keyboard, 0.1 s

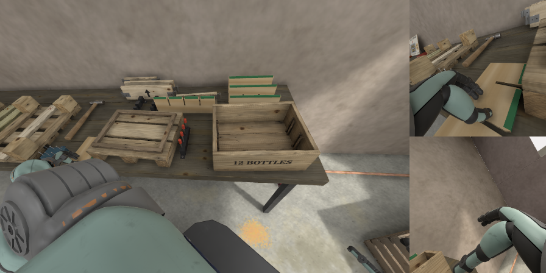R 334 421 21, -8 12 99, 96 -27 11, 81, tips 13 -10 103, 18 89 104, 3 90 105. L -630 569 364, 22 91 36, 72 9 -69, 29, tips 13 -19 104, 18 -60 106, 3 -60 105. Base. Head 40 46. Camera 1369, -6 77 63, 100 8 0

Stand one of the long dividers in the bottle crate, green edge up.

L> z4
